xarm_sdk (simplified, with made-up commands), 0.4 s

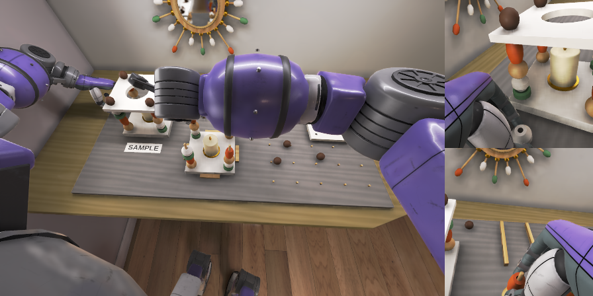R 422 212 121, 2 31 -95, 98 -17 -4, 8, tips 16 30 124, 16 61 126, 7 45 63, -10 43 56. L 431 512 29, -21 -35 -91, -87 50 0, 12, tips 15 -28 124, 15 -65 125, 7 -43 73, -10 -40 65. Base. Head 20 59. Camera 145 23 492, 48 18 -86, 34 -94 0
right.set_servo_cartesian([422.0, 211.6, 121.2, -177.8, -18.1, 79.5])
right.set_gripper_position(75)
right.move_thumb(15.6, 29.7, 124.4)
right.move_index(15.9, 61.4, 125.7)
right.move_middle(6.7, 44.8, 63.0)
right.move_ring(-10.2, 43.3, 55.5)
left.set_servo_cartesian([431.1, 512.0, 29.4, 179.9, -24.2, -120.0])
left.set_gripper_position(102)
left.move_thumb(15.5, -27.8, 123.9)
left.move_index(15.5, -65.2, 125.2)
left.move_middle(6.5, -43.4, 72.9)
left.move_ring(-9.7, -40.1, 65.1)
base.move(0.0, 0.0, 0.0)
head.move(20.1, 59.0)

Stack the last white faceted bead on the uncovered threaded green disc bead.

right.set_servo_cartesian([421.6, 210.2, 118.2, -177.9, -18.1, 79.5])
right.set_gripper_position(116)
right.move_thumb(15.5, 27.1, 124.4)
right.move_index(14.9, 64.2, 125.7)
right.move_middle(6.7, 44.9, 63.0)
right.move_ring(-10.2, 42.5, 56.0)
left.set_servo_cartesian([430.9, 512.9, 82.1, 179.9, -24.2, -120.0])
left.set_gripper_position(0)
left.move_thumb(16.5, -40.9, 120.2)
left.move_index(17.2, -51.8, 122.0)
left.move_middle(6.6, -43.5, 68.7)
left.move_ring(-9.7, -40.1, 60.4)
base.move(-0.1, -0.1, 0.0)
head.move(20.1, 58.9)
